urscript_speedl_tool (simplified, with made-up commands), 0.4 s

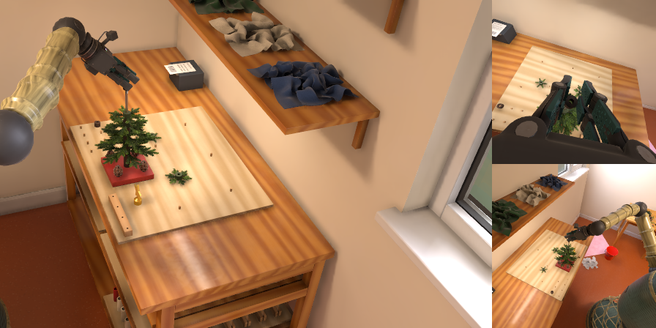R -251 900 1536, 64 71 30, 42 0 -91, 21. Camera 2084, 7 61 79, 99 -12 0

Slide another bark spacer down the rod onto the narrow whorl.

speedl(in_tool([-0.009, -0.001, 0.010, 0.00, 0.00, 0.00]), a=5)
rq_move(254)
